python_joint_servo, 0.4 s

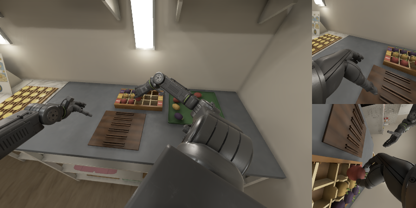R joints 8 54 6 81 93 -60 -111, 538 -472 966, 66 -17 -73, 24 97 0, 18, tips 13 19 104, 13 61 105, 6 38 53, -8 36 47, -19 35 43. L joints 91 -2 -111 57 97 -25 63, 615 -185 1032, -19 -58 -80, -97 22 7, 81, tips 13 10 103, 18 -89 104, 3 -90 105, -11 -90 102, -24 -88 86. Torso joints 799. Base. Head -54 45. Camera 102 -69 1472, 41 -57 -71, -81 -59 0
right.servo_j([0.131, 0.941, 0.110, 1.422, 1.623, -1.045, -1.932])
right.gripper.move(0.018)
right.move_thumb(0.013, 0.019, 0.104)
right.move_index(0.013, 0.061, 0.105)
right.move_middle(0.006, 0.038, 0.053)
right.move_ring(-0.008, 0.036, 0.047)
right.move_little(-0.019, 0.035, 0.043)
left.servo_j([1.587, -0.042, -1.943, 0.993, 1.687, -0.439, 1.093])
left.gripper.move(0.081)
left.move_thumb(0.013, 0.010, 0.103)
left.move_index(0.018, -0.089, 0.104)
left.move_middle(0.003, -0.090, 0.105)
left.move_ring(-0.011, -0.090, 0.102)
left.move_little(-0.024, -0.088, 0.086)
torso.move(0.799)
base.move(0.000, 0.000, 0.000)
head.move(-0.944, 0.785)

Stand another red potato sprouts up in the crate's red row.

right.servo_j([0.143, 0.876, 0.124, 1.324, 1.676, -1.048, -2.050])
right.gripper.move(0.003)
right.move_thumb(0.015, 0.039, 0.098)
right.move_index(0.015, 0.042, 0.100)
right.move_ring(-0.008, 0.035, 0.047)
right.move_little(-0.018, 0.035, 0.043)
left.servo_j([1.586, -0.042, -1.943, 0.991, 1.688, -0.440, 1.092])
